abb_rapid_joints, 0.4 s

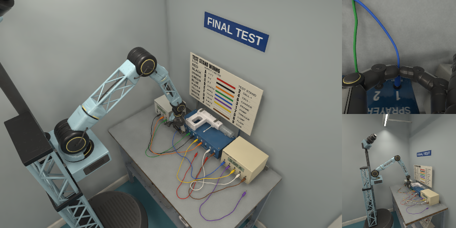R joints 5 55 2 102 7 21 -101, 725 -25 36, 4 7 -100, -1 100 7, 0, tips 0 -12 159, 30 111 168, 0 9 161, -30 82 178. Torso joints 630. Camera -34 -911 1326, 45 56 -69, 76 -65 -4
MoveAbsJ [5.5,55.3,2.1,101.8,7.1,20.9,-101.3], vmax, fine, tool0;
g_MoveTo 0.0;
Set_thumb [0.0,-11.9,158.7];
Set_index [30.3,111.0,168.2];
Set_middle [0.0,8.5,160.8];
Set_ring [-30.3,82.0,177.8];
Set_torso [630.1];

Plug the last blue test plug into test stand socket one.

MoveAbsJ [5.5,55.3,2.2,101.7,7.7,18.4,-100.5], vmax, fine, tool0;
g_MoveTo 0.1;
Set_thumb [0.0,-6.7,155.4];
Set_index [30.3,110.6,168.9];
Set_middle [0.0,0.4,156.3];
Set_ring [-30.3,82.1,177.7];
